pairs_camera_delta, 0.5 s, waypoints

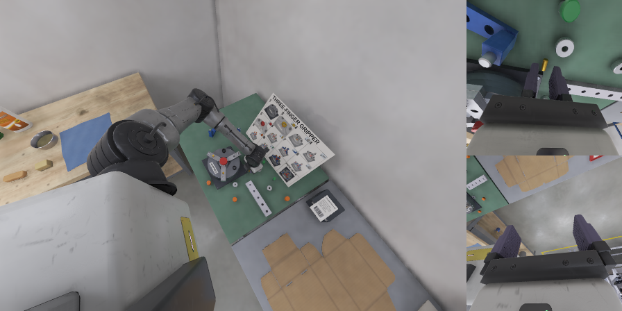R 289 445 44, 0 41 91, 34 86 -38, 94. L 102 70 872, 0 40 91, 53 77 -34, 22. Base. Head 70 66. Camera 869, 0 -41 -91

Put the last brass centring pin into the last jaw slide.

R: position x=+0 y=+0 z=+0 | L: position x=+1 y=+13 z=+27 rotation rx=-0.4 ry=+0.4 rz=+0.5 | base forward=+0 left=+0 turn_left=+0.0
